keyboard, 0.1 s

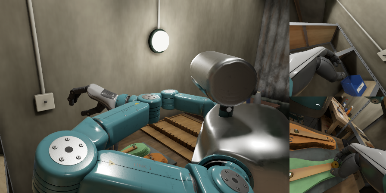R -136 540 829, 0 100 0, -8 0 -100, 25, tips 15 27 124, 24 67 125, 6 67 125. L -200 221 587, -79 55 27, 58 81 4, 31, tips 15 -24 124, 24 -70 125, 6 -70 125. Base. Camera 614, 0 30 95, 100 0 0

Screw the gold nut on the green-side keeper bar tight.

R> q7 x8 index 0 -1 0 middle 0 -1 0
